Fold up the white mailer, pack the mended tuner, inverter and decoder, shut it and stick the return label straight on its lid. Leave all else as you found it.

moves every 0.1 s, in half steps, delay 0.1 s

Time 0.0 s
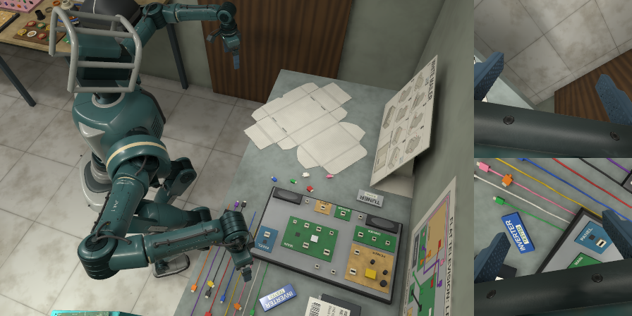C555 R488753342501600500465500594110e415692325 L482754558500600500464500593110e409709577

hold
B500501499
B501503497
B502506495
B504509492
B505512490
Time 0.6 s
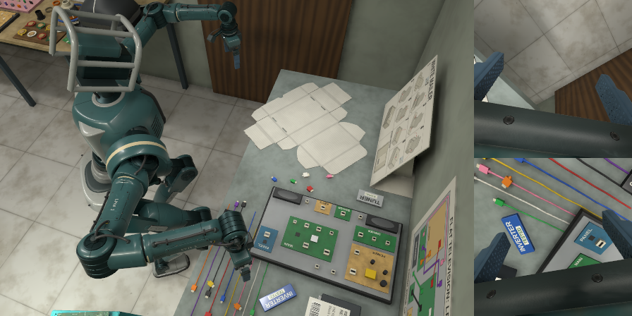C555 R487753342501600500466500594110e413692327 L483754559500600500465500594110e411709579

B506515487
B507518484
B508520481
B509523480
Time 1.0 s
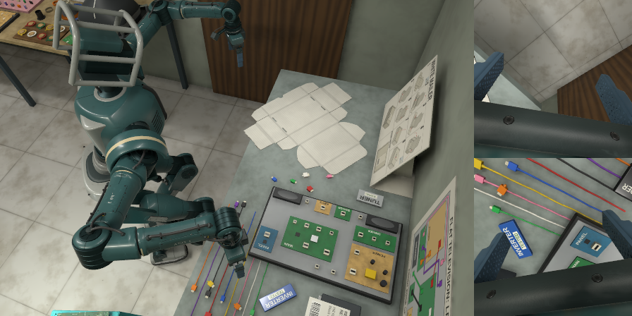C555 R483753345501600500470500595110e408692334 L488754562500600500469500595110e417709585

B510525478
B511528475
B512530473
B513531472
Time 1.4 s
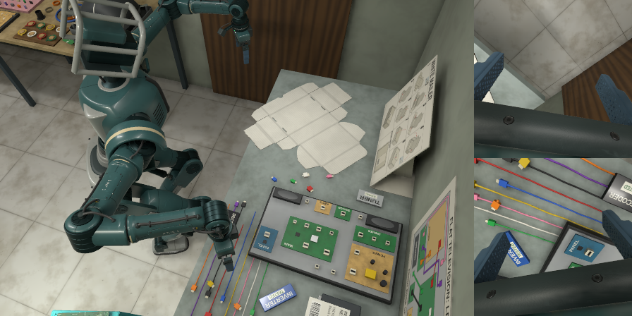C555 R475753352501600500478500597110e400692345 L497754568500600500477500597110e427709595

B514533471
B514535469
B515536467
B515537466
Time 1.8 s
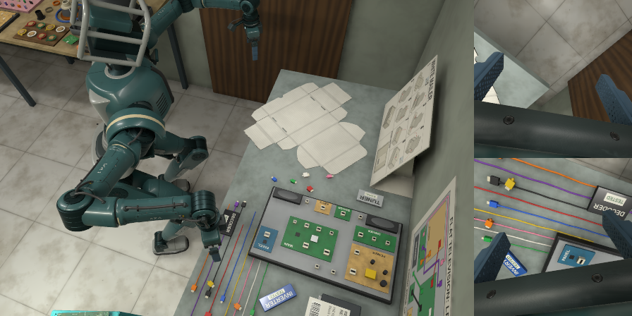C555 R467753359501600500486500599110e391692360 L507754572500600500485500599110e441709607

B516538466
B516539465
B516540465
B516540464
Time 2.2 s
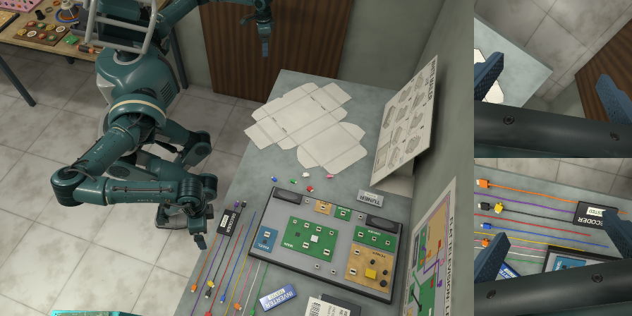C555 R459753369501600500496500600110e383692378 L520754577500600500495500600110e458709618

B517540464
B517539464
B516539465
B516539465
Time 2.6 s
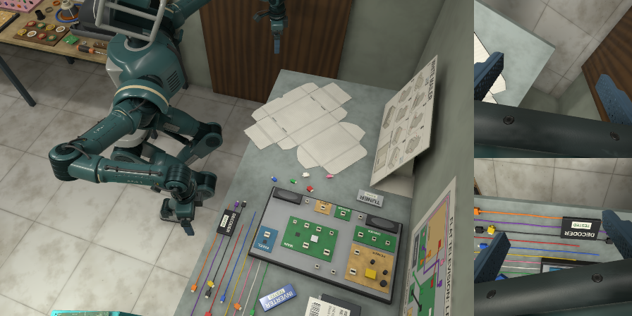C555 R451753380501600500507500600110e376692397 L534754580500600500506500600110e477709628

B516538466
B515537467
B514535468
B514534469
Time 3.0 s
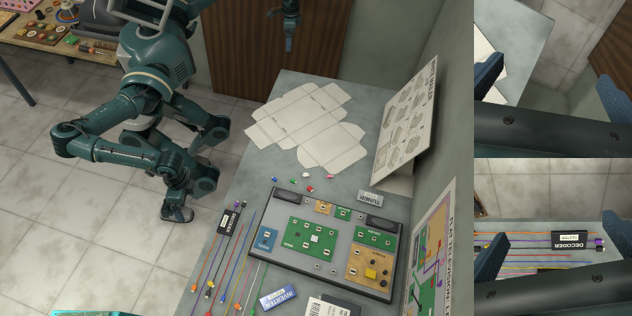C555 R443753392501600500518500598110e372692416 L548754582500600500517500599110e495709635

B514532471
B513531473
B511529475
B510527476
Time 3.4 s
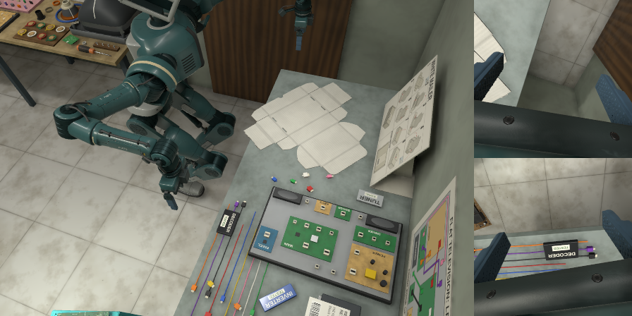C555 R440753401501600499525500597110e370692431 L558754583500600500524500597110e511709640

B510524478
B509521481
B507519483
B506516485
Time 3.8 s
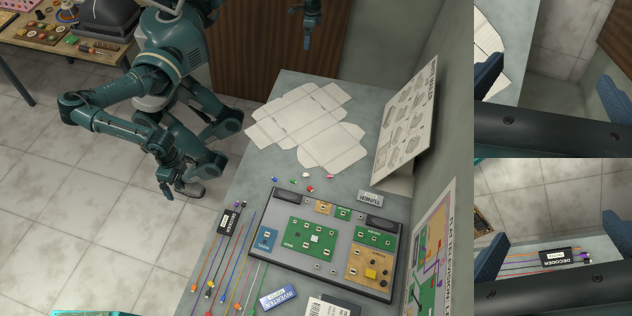C555 R437753408500600499531500595110e369692443 L567754582500600500530500595110e522709642

B505514488
B504511491
B503508493
B502504496
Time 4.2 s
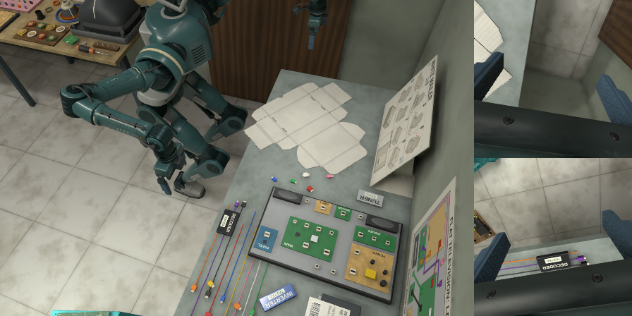C555 R436753413500600499534500594110e369692448 L571754582500600500533500594110e528709643

hold
hold
R504502505500498500460 L502502494498500499460
R524508538498486499460 L518514466498500493460
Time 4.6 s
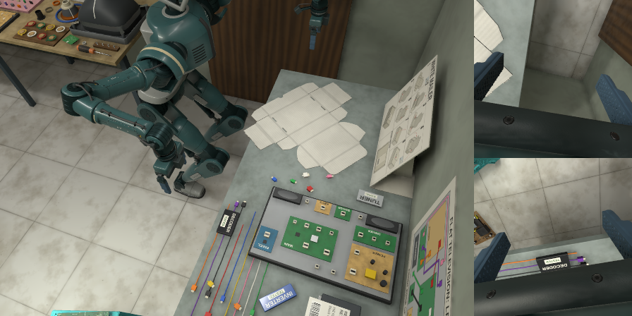C555 R436753413500600499534500594109e369692449 L572754582500600500534500594110e529709643

R545514574497474498460 L537526435497500488460
R557518591496468499460 L545532417495500484460
R559518592496468499460 L545532414493500482460
R557518593498468499460 L545532414493500482460
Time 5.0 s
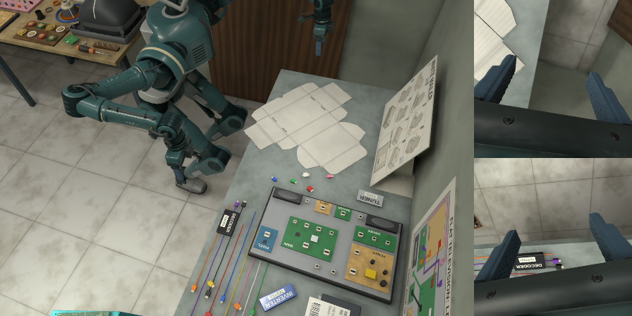C555 R445756428501600497516503599073e372694445 L579760568509600497534500594074e533711631

R557518593498468499460 L547532415493502482460
R557518591497468498460 L545534417493502482460e513512430
R557518591497468498460 L545534417493500482460e507512430
R559520592497468498460 L545532417493500482460e506516422
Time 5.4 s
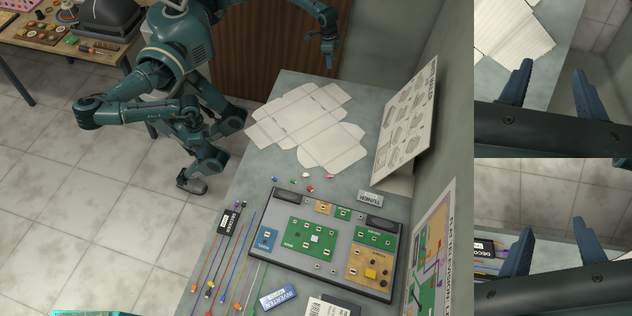C555 R458760448503600495493506600037e385703434 L589767550521597492535500594038e536714616

R557520591497468498467 L545532417493500482466e502518421
R557518591498468499500 L547534415493500482500
R560518590498468499500e652616482 L545536417493500482500
R561518591497468498500e654590501 L541544423493500482500
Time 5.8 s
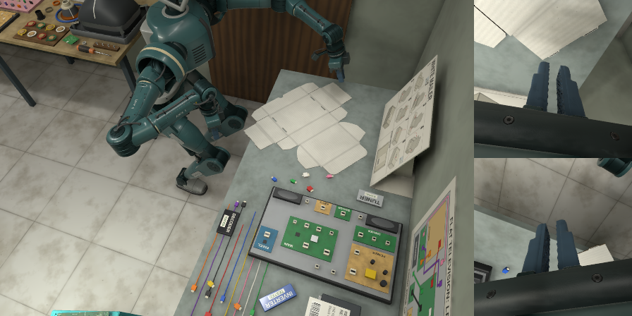C555 R472765470506600494467508594000e413727426 L599774530534593487535500594000e535719597

R559518595497466498500e651554516 L535554434493502482500
R556518595497468498500e639522522 L525558456494500481500
R557518593497468498500e633500533 L514558478493500482500
R557518593497468498500e624478538 L506544495496500489500
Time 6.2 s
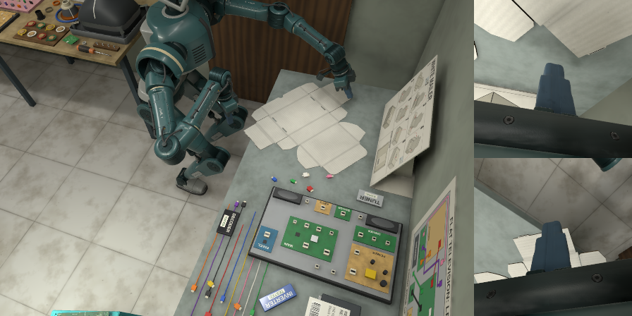C555 R483768488508599492448511585000e444734431 L604785520544588484535500594000e532726586

R557518593498466499500e617466548 L503528500
R557518591498468499500e606472555 L501514498
R557522591498468499500e595494564 L500510500
R557532588498468496500e581510569
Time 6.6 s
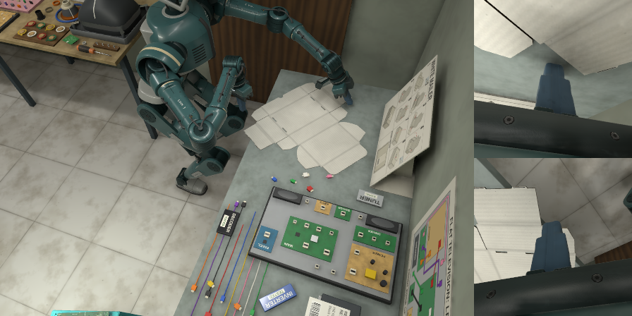C555 R495772507511599492430514570000e468729443 L605790520546587482535500594000e531729586

R555546584498468499500
R549562572498468499500
R544574561498466499500
R537572548500466497500
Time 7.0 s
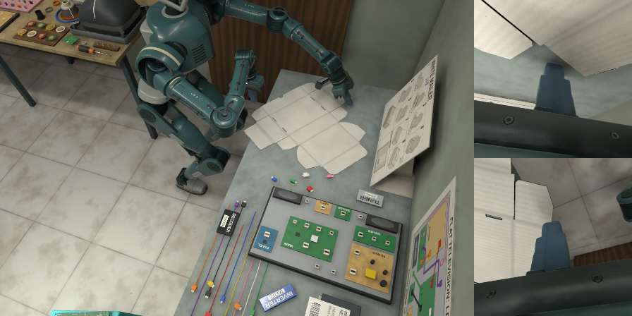C555 R506783524514599492415516551000e480735457 L605790520547587482535500594000e531729586

R528560536500470497500
R514534518500482497500
R505514506
hold
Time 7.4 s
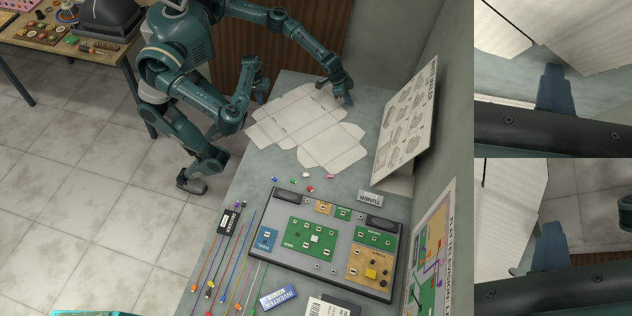C555 R511793530517598493408518535000e482738461 L605790520547587482535500594000e531729586

R500500500
R500500497 L499504502
R502500491 L496504509
R503500482 L491502518
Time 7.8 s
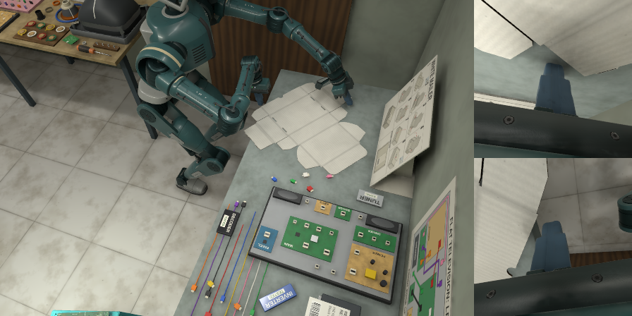C555 R511794530517598494408518535000e481738460 L605790520547587482535500594000e532728587

R496500479 L484502528502500504500
R485500474 L479502534504500508500
R477500468 L473504540504500511500
R473500462 L469504542506500512500
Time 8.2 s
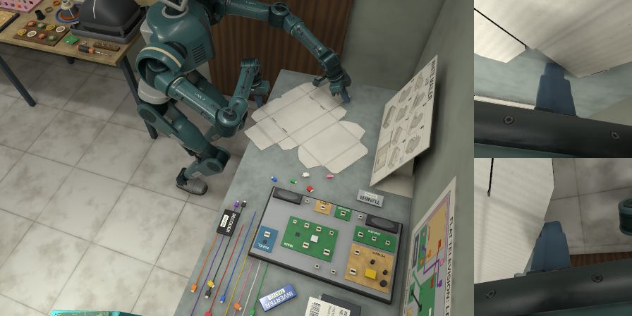C555 R509794525517598494408518535000e477738455 L601790525544588483536500593000e534727597

R474500458 L462502544506500512500
R476500452 L457502543505500514500
R477500450 L453502542505500514500
R480502450 L453500539505500514500e502486547
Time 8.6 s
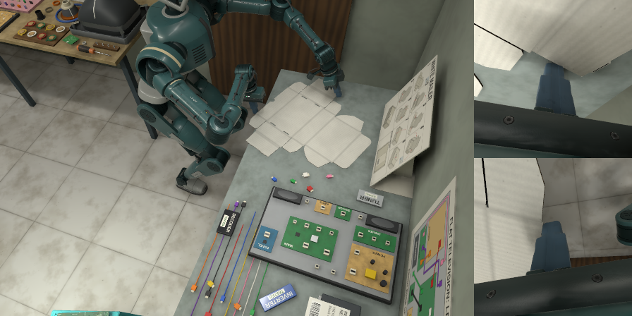C555 R504793515517598494408518535000e469737446 L593791535536592486536500593000e536726608

R483502450 L451502535506500512500
R487500450 L452502531504500511500
R491500453 L452502527504500511500
R493500460 L458500523503500510500
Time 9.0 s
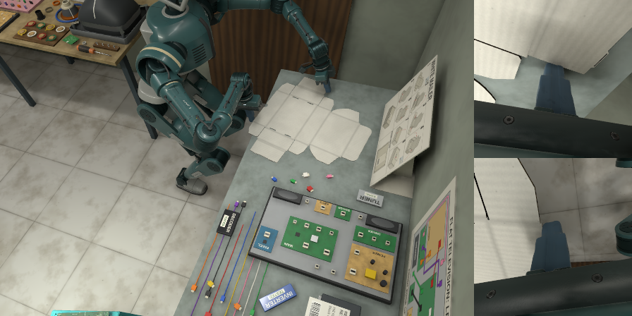C555 R500794505517598494408518535000e460735438 L582791542529595489536500593000e536724616

R496500465 L465500516501500508500
R498500473 L473500512502500507500
R499500482 L482500507
R500500490 L490500503500500503500
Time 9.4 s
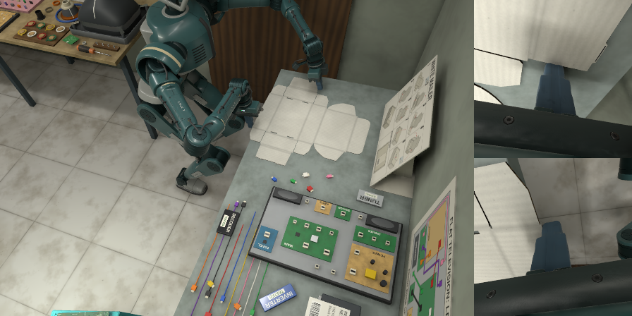C555 R499794498517598494408518535000e454733435 L575791545524597491536500593000e535724620

L496502502
hold
hold
L498462486502500501540
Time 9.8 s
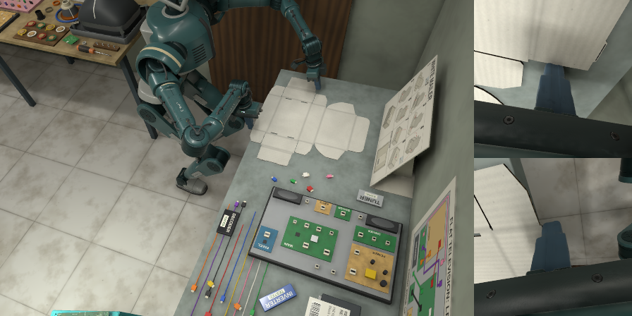C555 R499794497517598494408518535000e454733435 L575791546523597491536500593000e535724620

L492430471502500501540e506460475
Re503492500 L469432452504500505540
L443462439506500512540
L429480431506500515540
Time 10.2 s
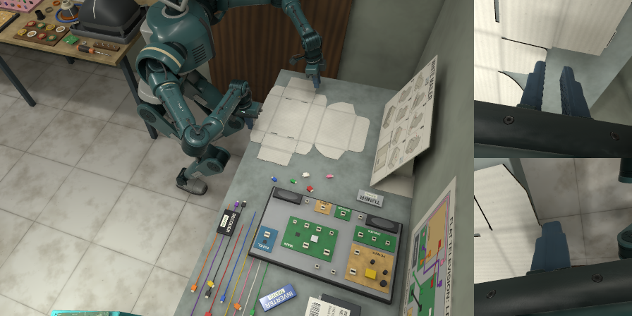C555 R499794497517598494408518535000e454732435 L568779537518598494535500594028e536718612

L425490431506502512540
L425492431506502512540
L423496432506502515540
L429510434506500515540
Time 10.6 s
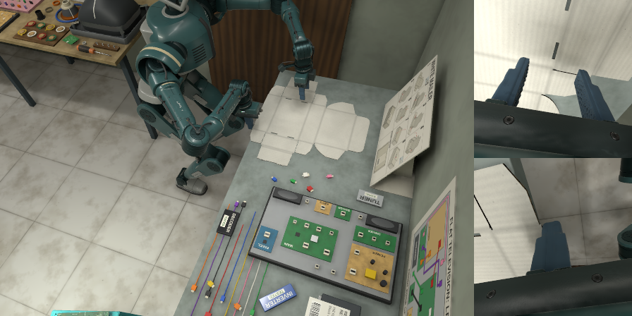C555 R499794497517598494408518535000e454732435 L552777522509600498537498593064e535718598

R499500502 L436528439505500514540
R498500506 L457544455504502511537e485522444
R498502513500502500500 L478552473e489520462
R501504518 L493546490500500503500e493524482
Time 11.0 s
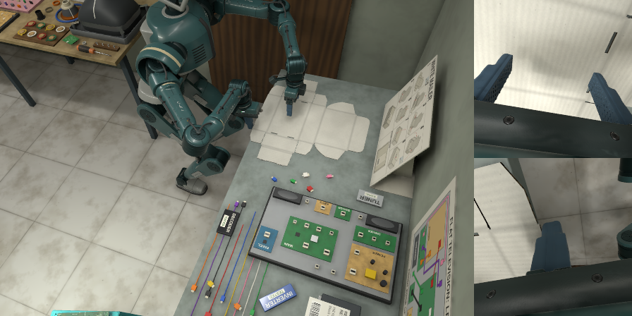C555 R499794498517598494408518536000e455733435 L542786512501600502537498593100e532722586

R506504519500502500500 L498536496e496520492
L500530500
R503500502 L500526500
R502500501 L502518501
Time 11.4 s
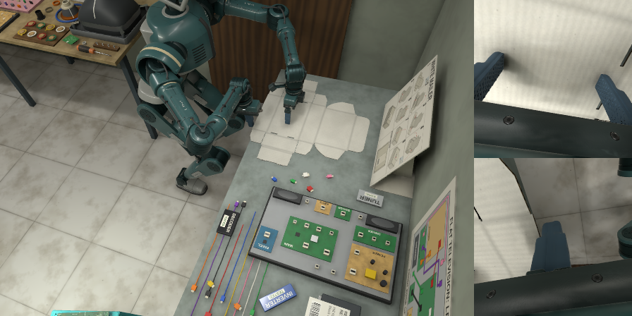C555 R500794501517598493409518536000e458734437 L542791512501600501537499593109e531725585

hold
R501502498
hold
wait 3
R504500498
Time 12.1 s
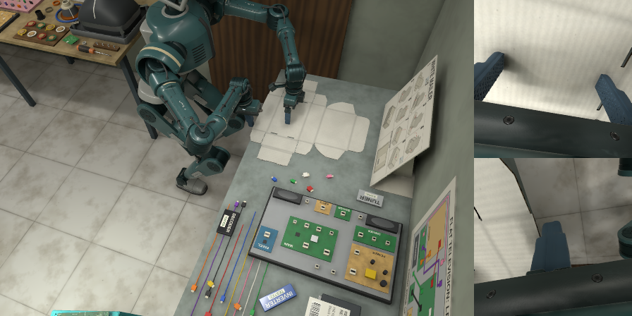C555 R500794501517598494409518536000e458734437 L542791512500600500537500593109e532726585

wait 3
R501502498 L502518501
L502520501
R508502496
R515498494
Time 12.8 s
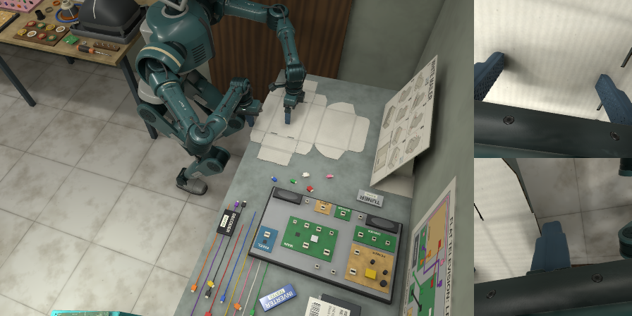C555 R500794501517598494409518536000e458734437 L542791512500600500537500593109e531726585

R511494496500498503500
R507488498500498500500
R507482498502498497500
R510474497508500496500
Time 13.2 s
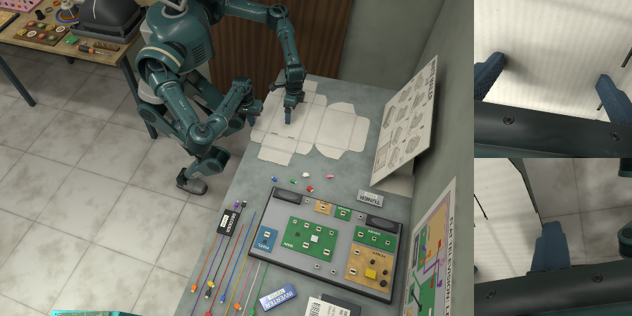C555 R501793500516599494408517536000e458733437 L542791512500600500537500593110e531726585

R512468497511498496500
R518464496512498494500
R525460494513498492500
R532460491515496494500
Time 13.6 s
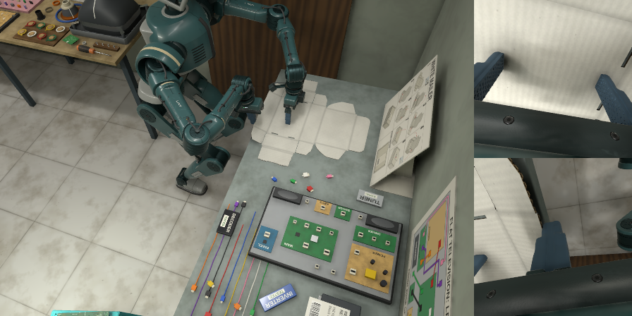C555 R503787499518598502408517536000e453730434 L542791511501600500537500593110e531726585

R538464489515496496500
R544470488516498499500
R551482486516498502500
R554494485516498502500
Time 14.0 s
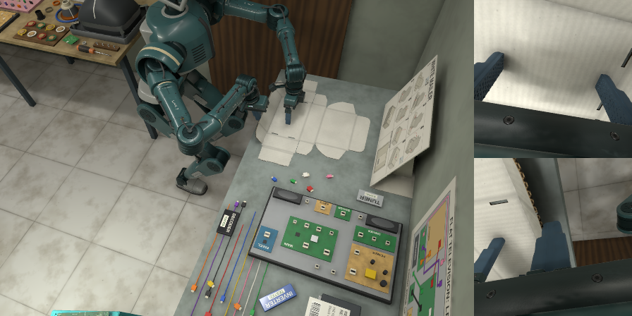C555 R510779497519597513408513536000e451727433 L542791511501600500536500593110e531726585

R550502487515498504500
R544504491515500504500
R542508494513500502500
R538514496513498502500
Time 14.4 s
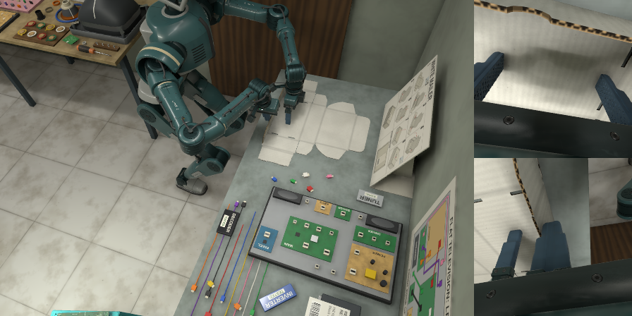C555 R519779494516596523407506537000e453729434 L542791511501600500536500593110e531726585

R534518495510498500500
R529522494510500497500
R520516497
R507506500
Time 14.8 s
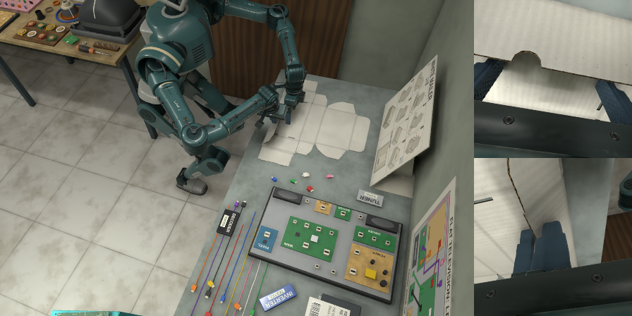C555 R524782493515594530407503536000e454731435 L542791511501600500536500593110e531726585

R490492507494500498500
R473482512488500499500
R459484512485500496500e490476490
R452494507484500495500e482480487
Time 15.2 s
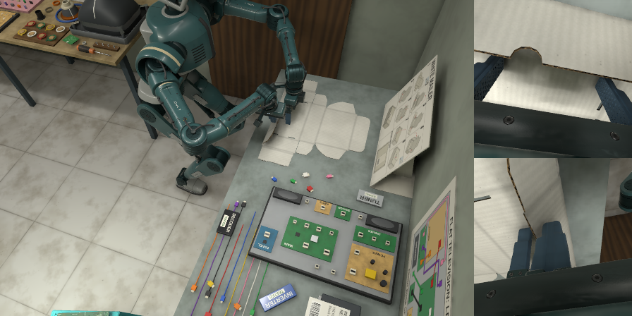C555 R519779495516596523407507536000e453728433 L542791511501600500536500593110e531726585

R444504511
R439512514497502500500
R448520493501510506500
R464522465503520512500
